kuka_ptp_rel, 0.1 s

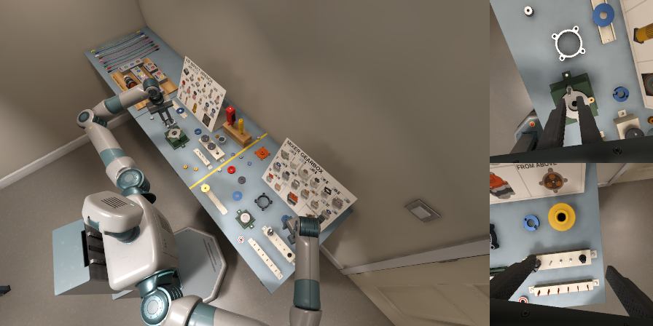R joints 102 43 -90 101 -80 96 -121, 602 -239 153, 0 0 -100, 0 -100 0, 128. L joints 86 110 -70 113 -83 104 -80, 288 660 146, 0 0 -100, 100 9 0, 20. Torso joints 635. Base. Camera 345 -317 1173, 20 45 -87, 91 -42 -1

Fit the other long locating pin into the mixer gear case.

L: PTP_REL {A1 -1.54, A2 -1.40, A3 1.43, A4 2.18, A5 0.71, A6 -0.60, A7 3.70}
